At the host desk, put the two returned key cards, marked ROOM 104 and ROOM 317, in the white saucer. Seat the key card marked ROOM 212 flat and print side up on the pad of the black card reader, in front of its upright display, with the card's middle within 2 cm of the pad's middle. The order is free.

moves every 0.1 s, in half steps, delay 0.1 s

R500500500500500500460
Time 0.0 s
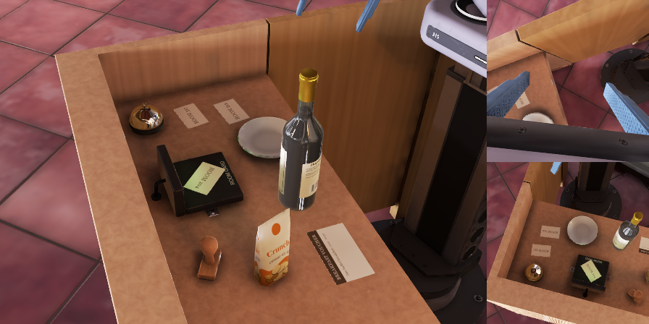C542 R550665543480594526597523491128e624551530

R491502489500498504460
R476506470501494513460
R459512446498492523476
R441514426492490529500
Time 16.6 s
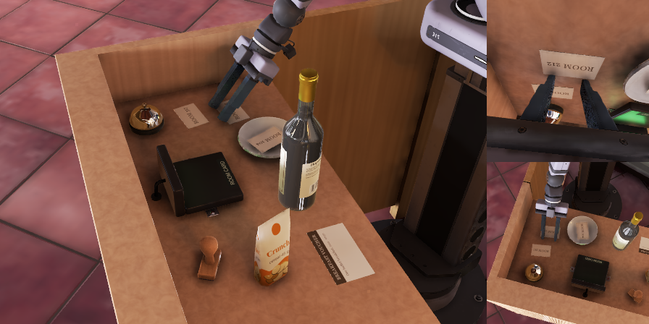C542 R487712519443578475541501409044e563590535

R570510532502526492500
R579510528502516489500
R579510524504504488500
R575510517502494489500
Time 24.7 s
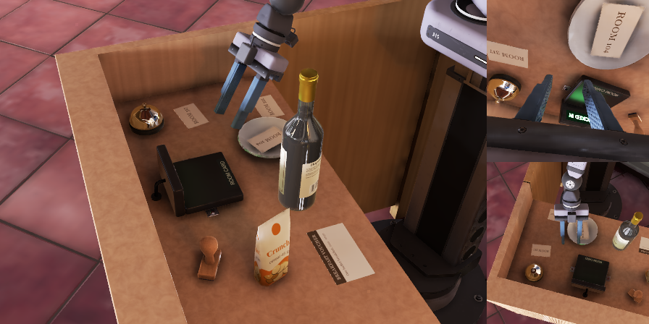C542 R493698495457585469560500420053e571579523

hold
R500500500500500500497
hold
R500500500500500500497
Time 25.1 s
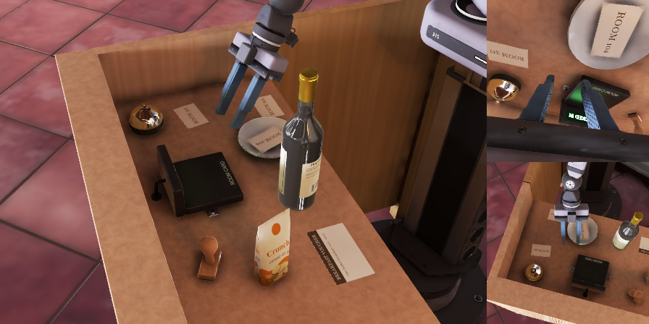C542 R493698495457585469560500420047e571579523

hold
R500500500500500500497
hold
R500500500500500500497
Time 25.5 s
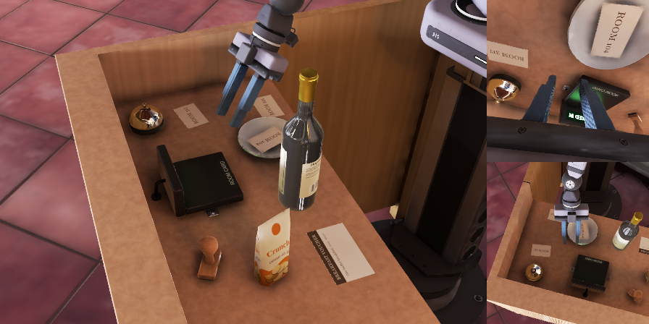C542 R493698495457585469560500420041e571579523

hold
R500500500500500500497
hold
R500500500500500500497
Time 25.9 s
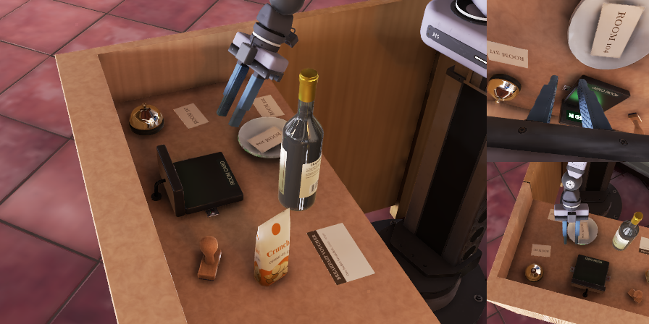C542 R493698495457585469560500420035e571579523

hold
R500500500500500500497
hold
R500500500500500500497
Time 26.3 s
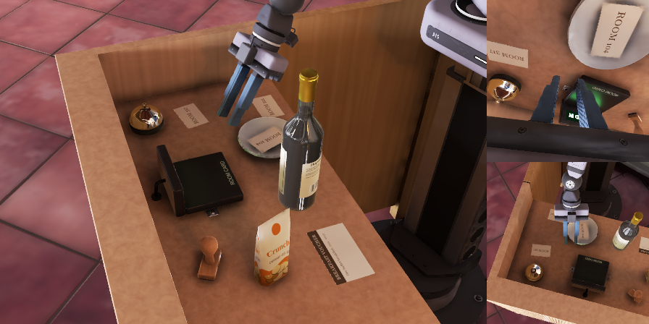C542 R493698495457585469560500420029e571579523

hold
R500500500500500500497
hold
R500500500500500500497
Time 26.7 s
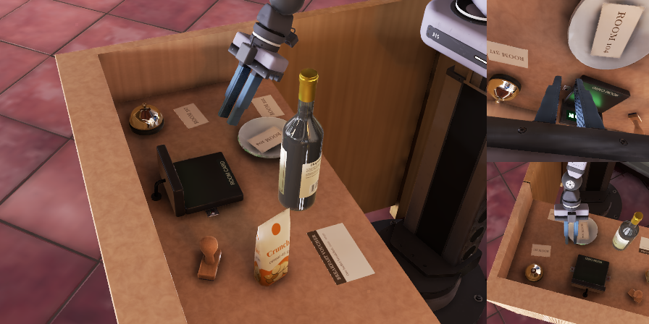C542 R493698495457585469560500420023e571579523

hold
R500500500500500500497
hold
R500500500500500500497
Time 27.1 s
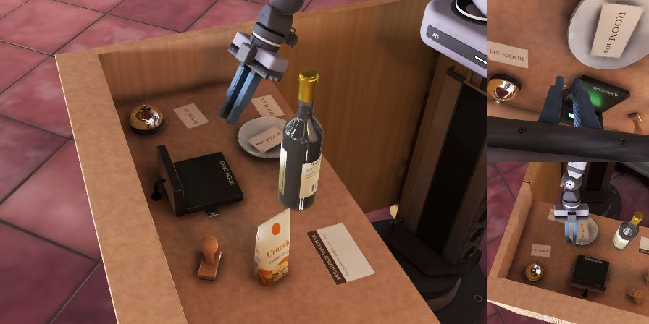C542 R493698495457585469560500420017e571579523

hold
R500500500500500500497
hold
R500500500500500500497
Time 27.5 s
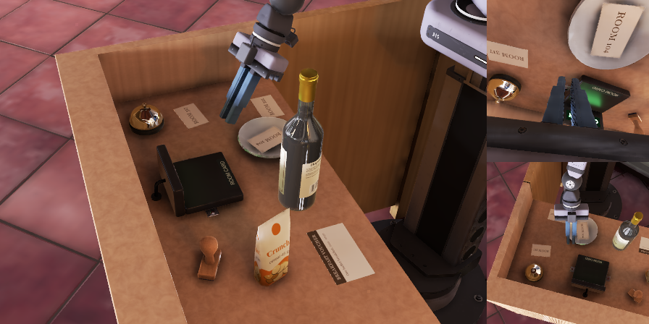C542 R493698495457585469560500420011e571579523

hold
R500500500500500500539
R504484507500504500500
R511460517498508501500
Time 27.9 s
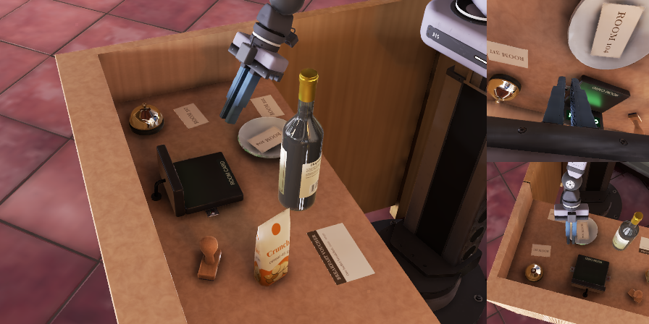C542 R493698495457585469559500420026e571579523

R523452540499512503500
R538466568499516503500
R547488586498518501500
R551510591497518502500
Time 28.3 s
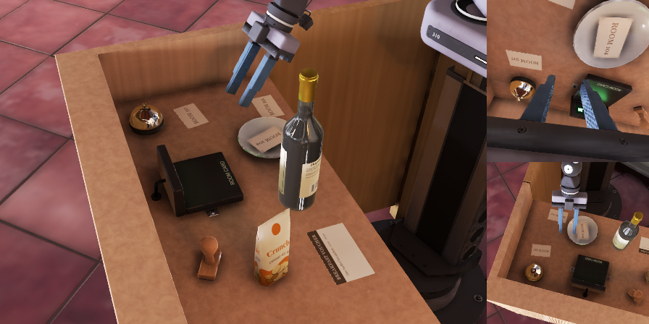C542 R500690505453584473551500414044e578571526

R548532583498516504500
R540548571499516503500
R530550555501514502500
R519542538501510502500
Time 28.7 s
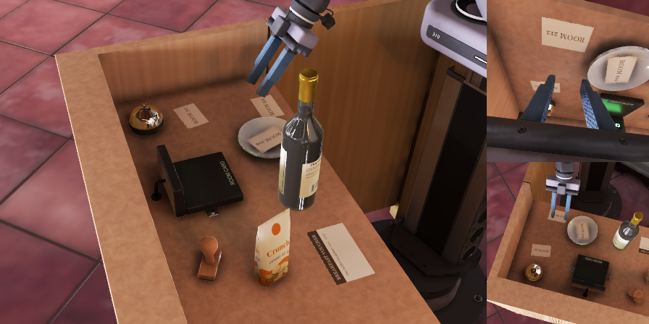C542 R509697522448582477540500408044e579569534

R511526521501506502500
R505512508
hold
hold
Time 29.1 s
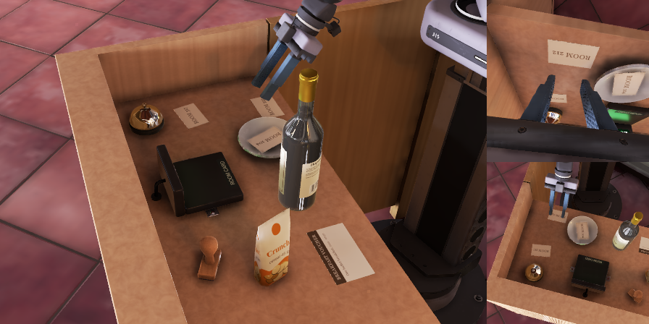C542 R512702526446582479536500407044e576573537

hold
hold
R491512496
R483524492
R482534490
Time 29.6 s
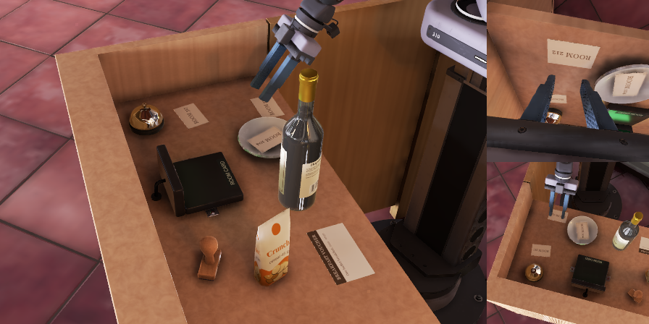C542 R511703526446582479536500407044e575573537

R486534492
R491530496
R494526499
R496520498500498500500
